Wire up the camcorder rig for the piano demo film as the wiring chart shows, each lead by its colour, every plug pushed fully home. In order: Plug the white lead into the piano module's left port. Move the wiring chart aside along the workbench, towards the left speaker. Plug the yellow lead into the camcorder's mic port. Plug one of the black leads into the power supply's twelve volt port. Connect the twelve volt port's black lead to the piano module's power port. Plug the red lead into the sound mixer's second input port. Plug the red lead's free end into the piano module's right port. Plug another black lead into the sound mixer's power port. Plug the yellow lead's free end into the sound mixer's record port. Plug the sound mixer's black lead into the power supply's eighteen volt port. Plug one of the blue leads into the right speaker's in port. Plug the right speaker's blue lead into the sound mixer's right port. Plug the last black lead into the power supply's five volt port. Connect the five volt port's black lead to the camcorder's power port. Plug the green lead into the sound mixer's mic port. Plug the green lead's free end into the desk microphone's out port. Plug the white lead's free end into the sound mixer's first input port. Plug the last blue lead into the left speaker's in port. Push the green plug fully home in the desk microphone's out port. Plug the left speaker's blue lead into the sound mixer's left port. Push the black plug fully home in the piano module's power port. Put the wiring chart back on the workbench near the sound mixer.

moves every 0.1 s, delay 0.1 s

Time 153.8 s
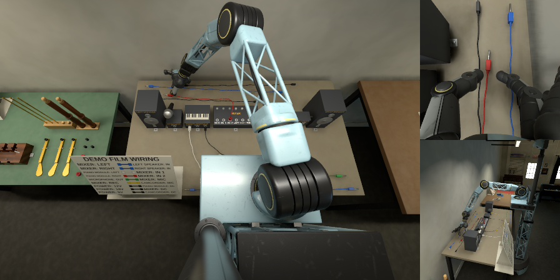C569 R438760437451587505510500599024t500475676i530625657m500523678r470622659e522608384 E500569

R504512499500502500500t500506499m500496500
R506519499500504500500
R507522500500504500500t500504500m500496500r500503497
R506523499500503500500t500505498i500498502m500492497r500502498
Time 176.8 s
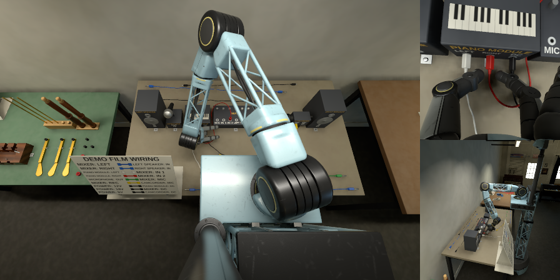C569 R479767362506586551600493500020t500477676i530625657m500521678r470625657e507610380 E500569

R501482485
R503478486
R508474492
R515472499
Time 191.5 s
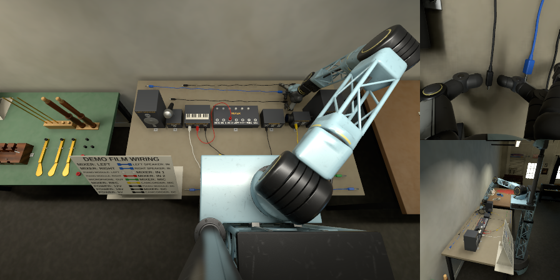C569 R626777424483597518500482598024t500475658i530623659m500523660r470620661e631608357 E500569

hold
hold
R500496500
R500491500500500499500
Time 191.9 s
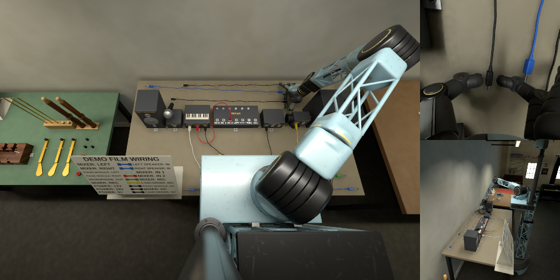C569 R626777424483597518500482598023t500475658i530624657m500522660r470625657e631608357 E500569

R500484500500501497500
R498481501499501494500
R497480502498501490500
R497483502498501487500
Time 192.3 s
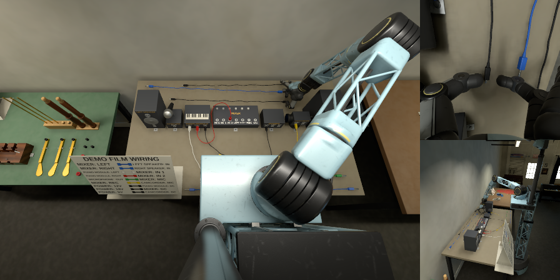C569 R626769424491598517500483599023t500475658i530624657m500522660r470625657e622598362 E500569

R497488502498502486500
R498494501498502486500
R498497502498502486500e436494529
R498496501498501486500
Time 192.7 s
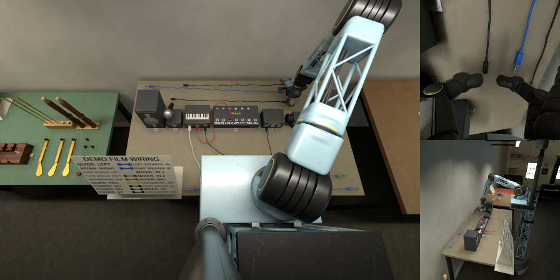C569 R626766424508599515500485599023t500475658i530624657m500522660r470625657e604592372 E500569

R498495500498501487500
R498494500498502487500
R499494500497502486500
R500494500497501486500e428515516
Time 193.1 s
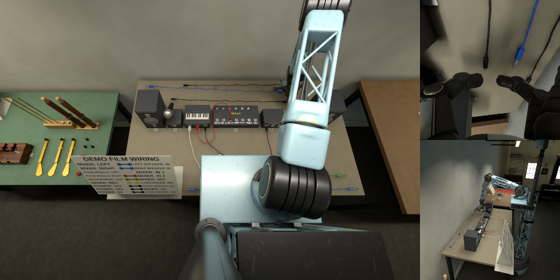C569 R626763424528595512500488599023t500475658i530624657m500522660r470625657e571592383 E500569

R500495499498501486500e431520512
R502497499499502486500e433526509
R501501499498502487500
R501504500498501491500
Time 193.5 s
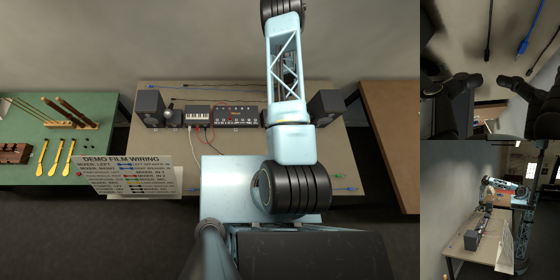C569 R627762424545589509501490599023t500475658i530624657m500522660r470625657e546601387 E500569

R501506499499500494500
hold
hold
hold
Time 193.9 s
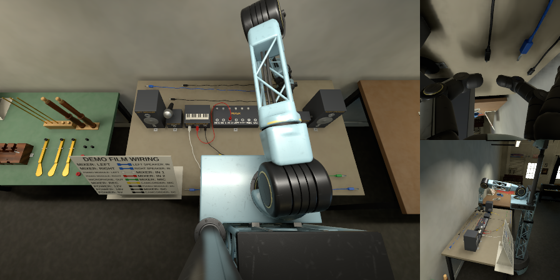C569 R628763424550586508500491600023t500475658i530624657m500522660r470625657e540605387 E500569

R500501500
hold
hold
R500503500500501500500
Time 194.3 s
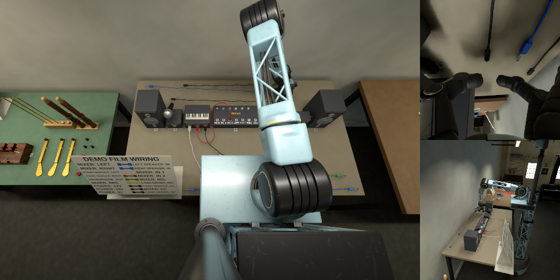C569 R628763424550586508500491600023t500475658i530624657m500522660r470625657e539606387 E500569

R499508500500502500500
R498515500500502500500
R497519500500503500500
R498522500500503500500
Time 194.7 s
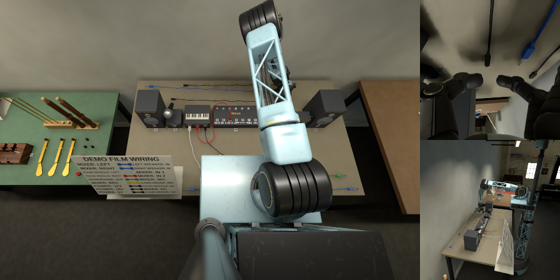C569 R627769424550586506504491600023t500475658i530624657m500522660r470625657e539612388 E500569

R498522500500503500500
R499518500
R499513500
R500508500
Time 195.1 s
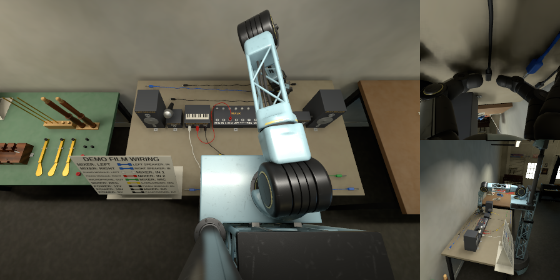C569 R626777424550586504507491599023t500475658i530624657m500522660r470625657e539619388 E500569

R500505500
hold
hold
Rt500499502
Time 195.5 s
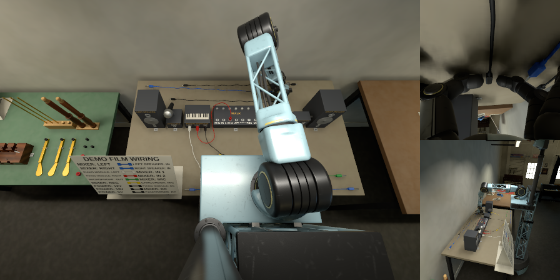C569 R627778424550586504506492599022t500476656i530624657m500522660r470625657e539620388 E500569

hold
Rt500499503
R500505500
R500507500
Rt500498503
hold
Rt500497504
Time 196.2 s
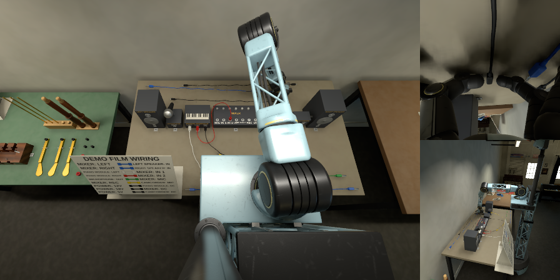C569 R627778424550586504506492599021t500477656i530624657m500522660r470625657e540620388 E500569

hold
Rt500498503m500498500
Rt500502502m500495500
Rt500503502m500495500
Rm500495500
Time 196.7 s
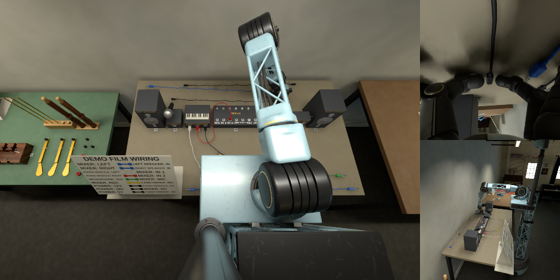C569 R627778424550587504507492599016t500479656i530624657m500518660r470625657e540620389 E500569

Rt500502502m500495500
Rm500495500
R500506502t500502502m500495500
Rt500497502m500499499
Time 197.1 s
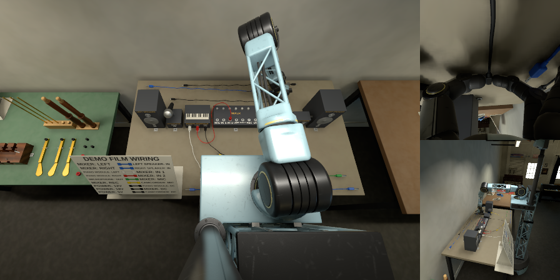C569 R627778424550587504507492599009t500481656i530624657m500514661r470625657e540620388 E500569

Rt500504499i500497503m500489494r500497503
Rt500510495i500493506m500479486r500493506
Rt500516493m500473481r500493506
R500503501i500492506m500475482r500492506
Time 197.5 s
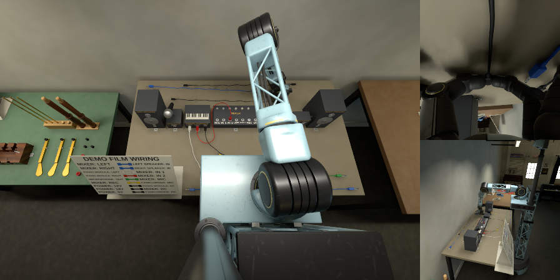C569 R627778424550587505506491599006t500481655i530623659m500510659r470619662e540620388 E500569

R500500500t500517493i500492506m500474482r500492506
R500494500i500492506m500473481r500492506
R499487500500501499500t500516492i500492506r500492505
R498480501501502500500i500492506r500492505
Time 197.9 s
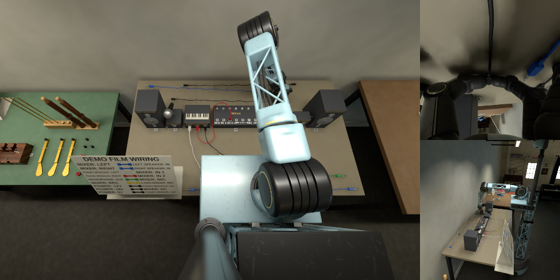C569 R626775424550586505507490599005t500483656i530615665m500511660r470610669e538618388 E500569

R497478501503504501500t500513493i500492505m500476483r500492505
R496478502506508503500t500509495i500492505m500481488r500492505
R494480503508511504500t500506497i500492505m500486492r500491505
R493482503509513504500i500492505r500495502
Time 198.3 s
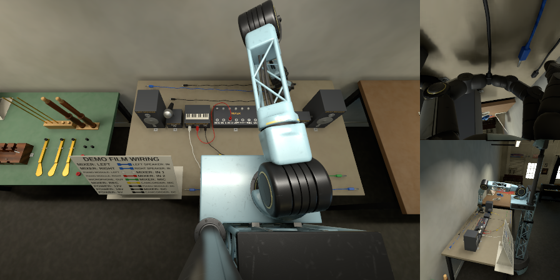C569 R624766425548588507518482597005t500483656i530606671m500511660r470600675e539607387 E500569

R491485503510514505500t500508496i500492504m500484490r500499500
R488487504511515505500t500510495i500493504m500481488r500499500
R487487505511515505500t500512494i500494503m500478486r500498501
R486488505510515505500t500513492m500476483r500497501
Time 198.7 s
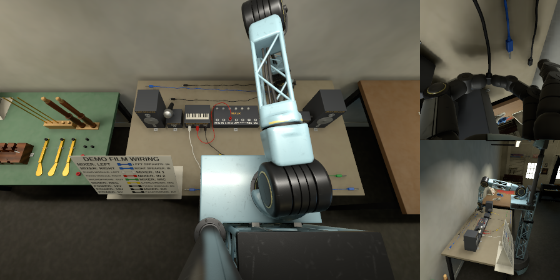C569 R619760427544589511540470586005t500482656i530597676m500511660r470597676e539599386 E500569

R486488505510515505500t500515491m500474481
R485489504510515505500t500516491m500472480
R484489504510515505500t500518490m500471479
R484489503510515505500
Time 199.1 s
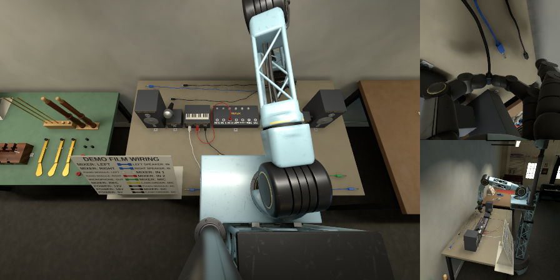C569 R613755429540590515561461569005t500483656i530595677m500511660r470594676e538592384 E500569

R484489502510515505500
R483489501510516504500
R483489499509516504500
R482489499510515504500
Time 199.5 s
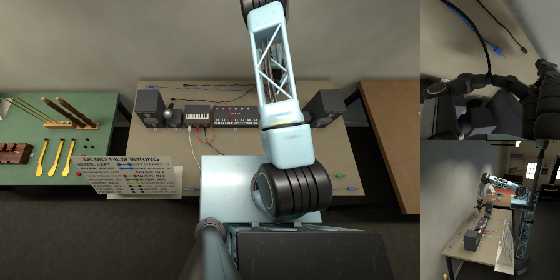C569 R605750429539590519577457547005t500483656i530595677m500511660r470594676e534586382 E500569

R483490497510515503500
R482489495510516503500
R480489494510516503500
R482489492510515502500
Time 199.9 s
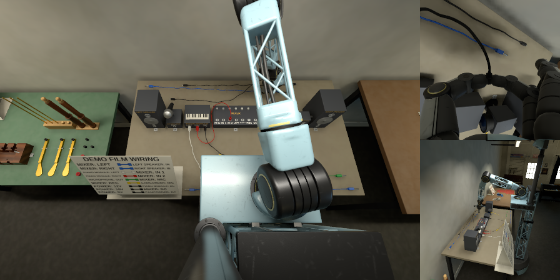C569 R598746428540589523586455523005t500483656i530595677m500511660r470594676e529583380 E500569

R483489491510515501500
R482488489511515501500
R481488487511516501500
R482488486511515500500
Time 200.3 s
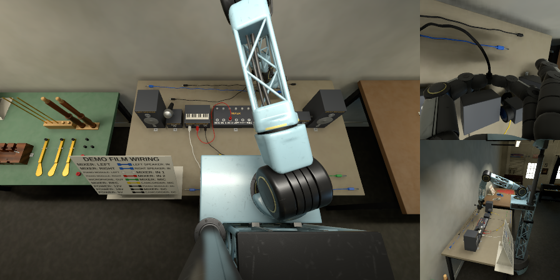C569 R590740423544585528590456492005t500483656i530595677m500511660r470594676e517577375 E500569

R483488485511515500500
R483489482512515500500
R484489480512514499500
R485488478512514499500
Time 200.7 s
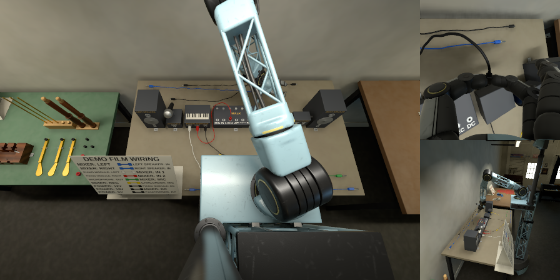C569 R582735416551580532585460465005t500483656i530595677m500511660r470594676e506574370 E500569

R484488476513514499500
R486488474513513498500
R487490472513513498500
R487492471514513498500
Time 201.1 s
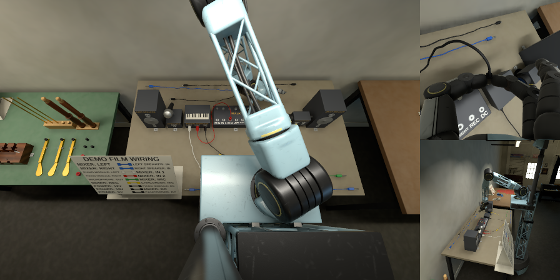C569 R577730406558573536576467444005t500483656i530595677m500511660r470594676e500571367 E500569

R488495469515512497500
R490500469515511497500
R491506470515511497500
R493517473515510497500
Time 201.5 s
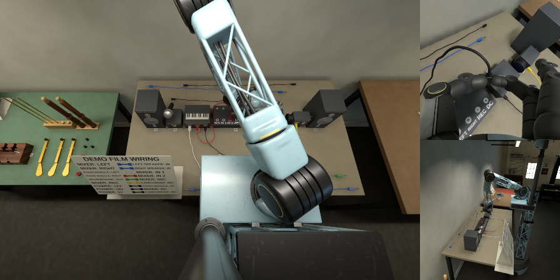C569 R572728393567563540563480425005t500483656i530595677m500511660r470594676e493573364 E500569

R494526476514509498500e475548503
R496534482512507498500e478553505
R497536487510506498500
R499532492507504499500
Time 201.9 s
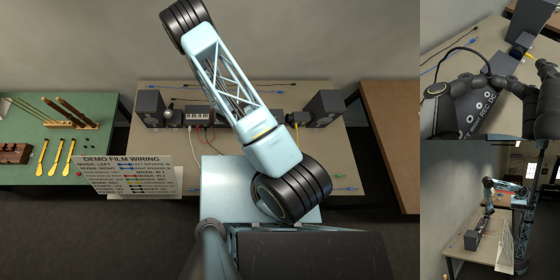C569 R570742384575551542552495415005t500483656i530595677m500511660r470594676e482597366 E500569

R499526496505502499500
R499517498
R500510499501501500500t500515491i500498500m500475484r500498501
R500504500t500511493i500496502m500480488r500494502
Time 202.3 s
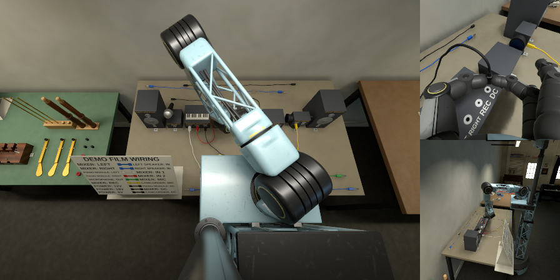C569 R570749383576548543550499413005t500483656i530595677m500511660r470594676e481607366 E500569

Rt500508495i500495502m500485492
R500500500t500508496i500498501r500499500
Ri500501499r500503499
hold
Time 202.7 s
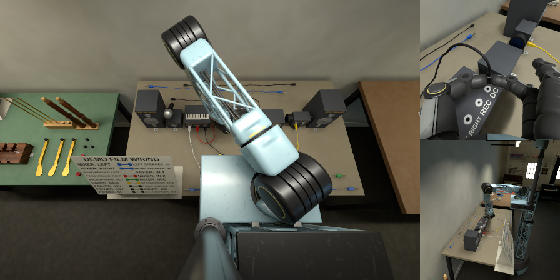C569 R570750383576548543549499413005t500483657i530590678m500511661r470590678e481608367 E500569

R501503500i500503499m500486492r500503499
R500506500
R500509500500500499500
R500510500
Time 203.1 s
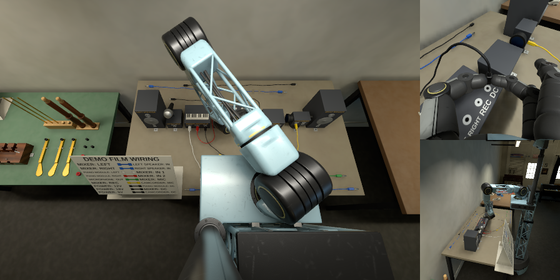C569 R570753383577548543549499413005t500483657i530594677m500511661r470593677e481610367 E500569

R500512500499500499500
R501512500
R500511501
R500510500
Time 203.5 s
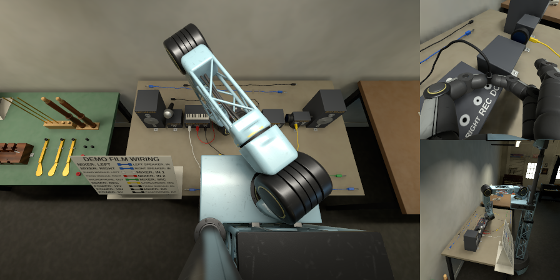C569 R570758383577547542549497413005t500483657i530594677m500511661r470593677e481616368 E500569

R500507500
R500504500
R500502500
hold
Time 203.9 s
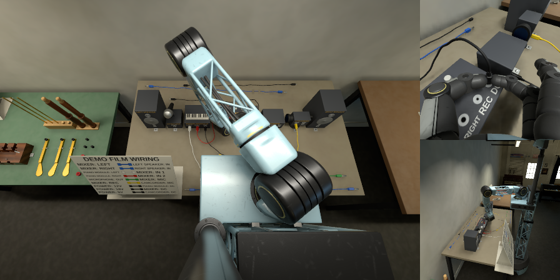C569 R570760383577548542549497413005t500483657i530594677m500511661r470593677e481618368 E500569

hold
R500502500
R500503500
R500504500e496507497
R500504500e495507498
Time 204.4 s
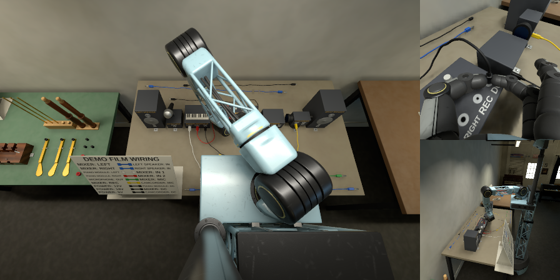C569 R570760383577547542549497413005t500483657i530594677m500511661r470593677e481619368 E500569

Rt500510494i500501499m500483491r500501499e499503501
R501502500499500500500t500512493m500480489
Rt500514492m500477486
Rt500515491m500475484r500501500
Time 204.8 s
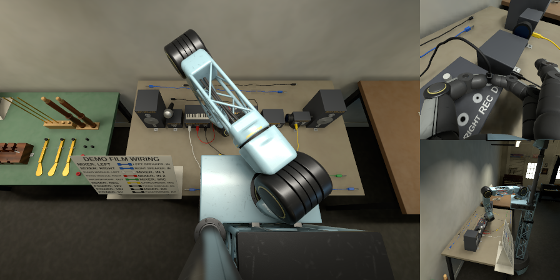C569 R570761383577548542549497413005t500483656i530594676m500511661r470594676e480619367 E500569

Rt500517489m500472481
R501502500t500518489m500471480
R501504500
R501507500
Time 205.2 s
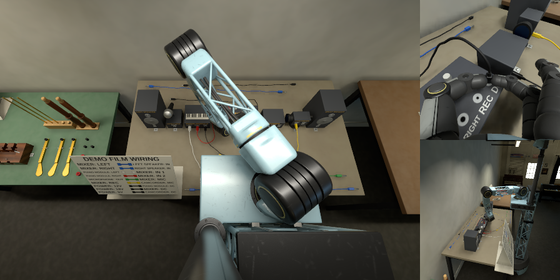C569 R570761383577548542549497413005t500483656i530595676m500511661r470595676e480619368 E500569

R502508500
R502508501t500517491m500470478
hold
R502507501
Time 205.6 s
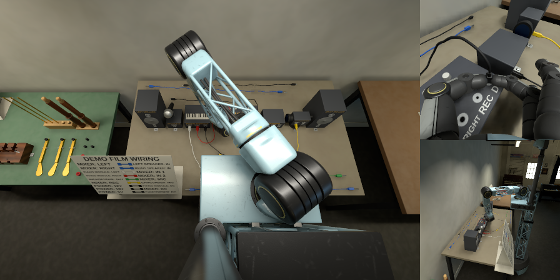C569 R570762383577547542549497413005t500483656i530595676m500511661r470595676e481620368 E500569

hold
hold
hold
R501504500
hold
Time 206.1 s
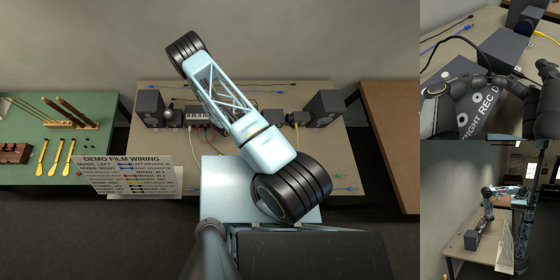C569 R570763383577548542549497413005t500483656i530595676m500511661r470595676e481621368 E500569

hold
hold
R501505500
hold
R501506500
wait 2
R501504500
R500502500t500513493m500476484
Rt500504498m500491496
Rt500499500m500499500
